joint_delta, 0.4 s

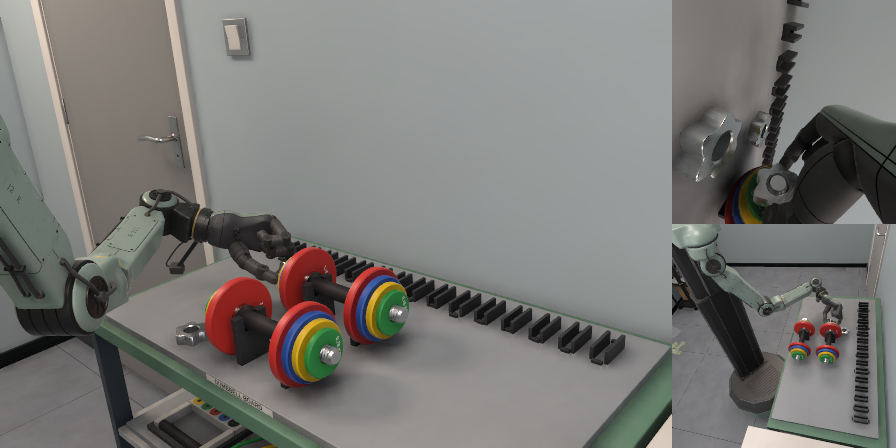R joints -73 20 77 -71 -90 7, 448 406 88, 54 -74 -41, 80 59 0, 30, tips 17 19 148, 22 83 149, 8 54 76, -13 52 68. Torso joints 668. Base. Camera 387 -696 554, 13 93 -33, 98 -17 -8

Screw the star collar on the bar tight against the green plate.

R497484521500507497485t502518496i501486496m500499500r500499500 B500500500
